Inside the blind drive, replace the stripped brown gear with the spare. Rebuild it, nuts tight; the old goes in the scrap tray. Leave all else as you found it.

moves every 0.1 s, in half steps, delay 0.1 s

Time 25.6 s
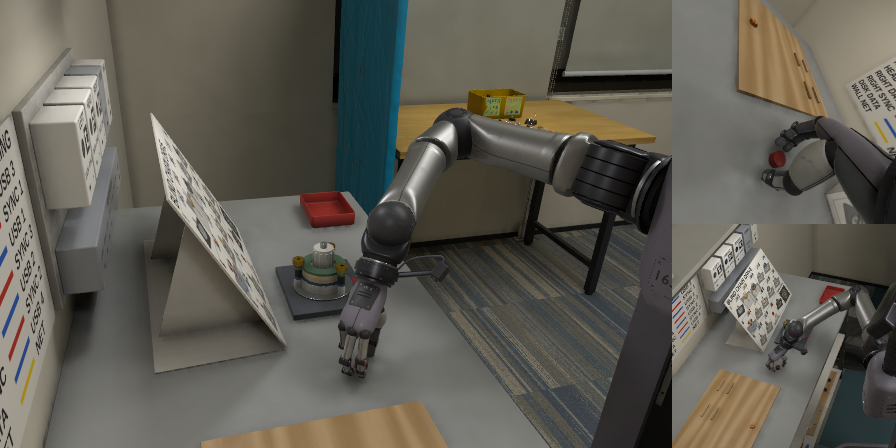C526 R515634411501600500452501412044t512512604i520566605m504570605r492534551e558573497

R502444499501502502500i499504500m501500500r500500503
R502424499501508502500t500499500m501493501r500500502
R501406502500514500500
R496398511500520500500r500500501
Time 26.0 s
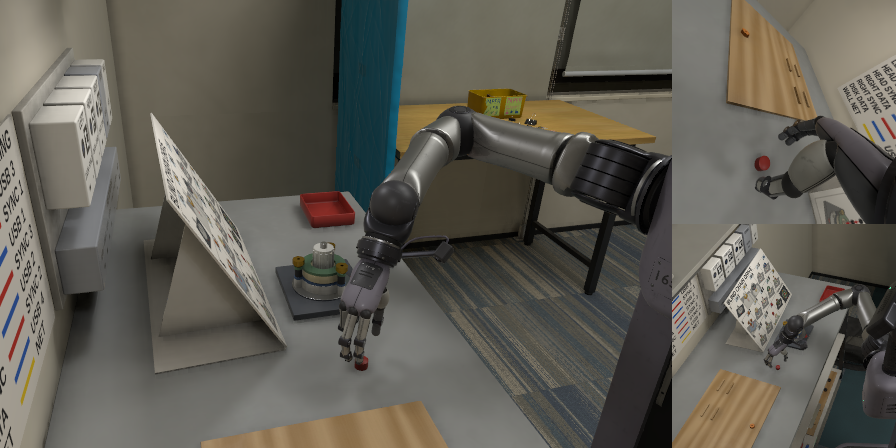C526 R515624411500600500450500413057t513505604i520573605m505575605r492534555e559573498

R491402527500524500500
R481422559500536500500m500499500
R470444591500546500500
R463470617500552500500
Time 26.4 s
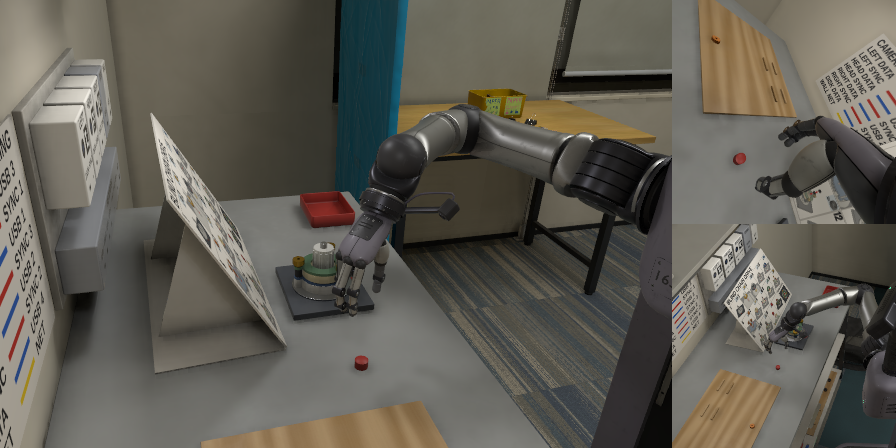C526 R513609418501600500436500423055t512505604i520573605m505573605r492534555e562572500

R460488628500552500500
R457498632502552499500e557534536
R457500632503550501500
R461500625503548501500
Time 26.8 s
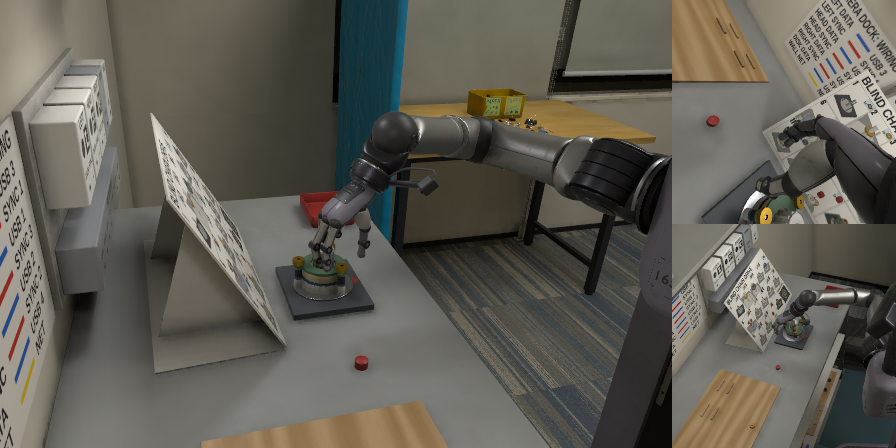C526 R506606440501600499416500446055t512505604i520573605m505573605r492534555e571579507

R463498613503544501500
R471502589502534499500
R480504562502526499500
R489504532
